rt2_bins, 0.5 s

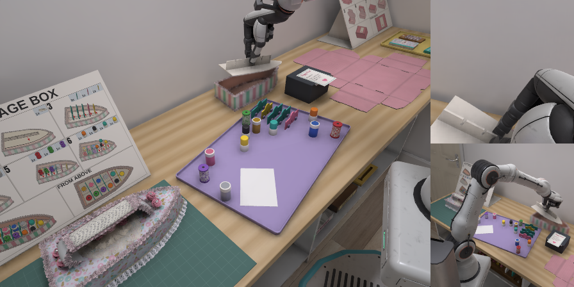R 643 -376 156, 16 6 -99, 75 -65 8, 0, tips 21 55 176, 24 73 178, 9 64 89, -14 60 80, -31 59 73. Base. Camera 327 534 570, 36 -68 -64, -90 -42 -5

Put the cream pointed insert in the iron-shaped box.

0 142 112 107 130 127 163 255 128 128 128 128 128 128 128 128 128 128 128 128 128 128 128 128 128 128
